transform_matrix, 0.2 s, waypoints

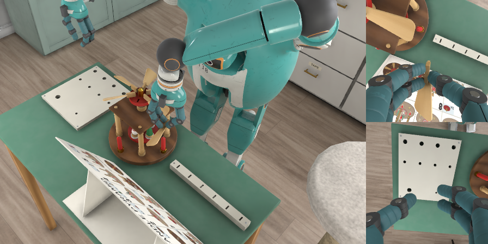R 321 -414 243, 0 0 -100, 4 100 0, 28, tips 0 -23 145, 12 22 146, -12 22 146. L 456 13 233, 0 -7 -100, -13 99 -7, 2, tips 0 9 145, 12 -9 146, -12 -10 146. Base. Camera 1000 376 976, -58 -33 -75, -54 84 4
right matrix: -0.999 0.043 0.004 0.321 0.043 0.999 0.003 -0.414 -0.004 0.003 -1.000 0.243; gripper: 0.028; thumb: 0.000 -0.023 0.145; index: 0.012 0.022 0.146; middle: -0.012 0.022 0.146
left matrix: -0.991 -0.133 0.002 0.456 -0.133 0.989 -0.067 0.013 0.007 -0.067 -0.998 0.233; gripper: 0.002; thumb: 0.000 0.009 0.145; index: 0.012 -0.009 0.146; middle: -0.012 -0.010 0.146
base: 0.000 0.000 0.000

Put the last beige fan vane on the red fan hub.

right matrix: -0.999 0.043 0.004 0.321 0.043 0.999 0.004 -0.414 -0.004 0.004 -1.000 0.243
left matrix: -0.980 -0.201 0.015 0.440 -0.201 0.977 -0.065 -0.038 -0.002 -0.066 -0.998 0.245; gripper: 0.000; thumb: 0.000 0.001 0.141; index: 0.012 -0.003 0.144; middle: -0.012 -0.005 0.144
